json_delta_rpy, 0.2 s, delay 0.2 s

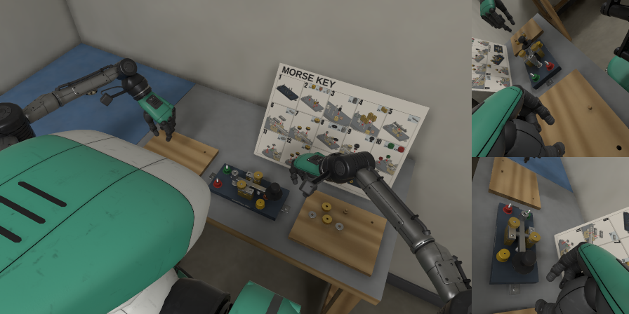R 488 -150 124, 0 1 -100, 54 84 1, 17, tips 16 25 125, 15 69 126, 7 43 74, -10 40 66, -21 39 59. L 501 300 93, 0 0 -100, 6 100 0, 15, tips 15 -25 124, 15 -68 126, 6 -43 74, -10 -40 66, -21 -39 59. Base. Camera -45 -220 849, 58 28 -77, 44 -90 1

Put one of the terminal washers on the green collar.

{"right": {"position": {"x": -1.4, "y": -14.4, "z": -22.2}, "rotation": {"roll": -0.1, "pitch": -0.1, "yaw": -3.7}}}
